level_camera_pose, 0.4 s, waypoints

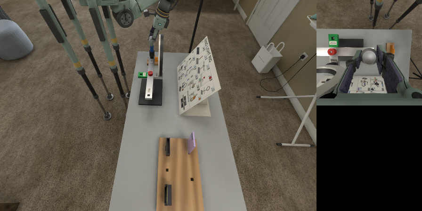R -28 472 745, -34 94 1, 3 0 100, 34. Base. Camera 1475, 1 84 54, 100 -2 0
R493618436466594501503500600034 B500500500

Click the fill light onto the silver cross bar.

R493618436466594501503500600051
